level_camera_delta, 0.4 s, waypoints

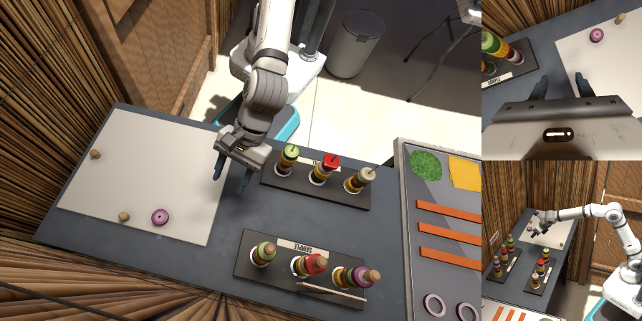R 7 543 217, -27 85 -46, -86 0 50, 54. Camera 665, 6 89 45, 100 -6 0

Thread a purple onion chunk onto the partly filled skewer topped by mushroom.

R406533470499501501500
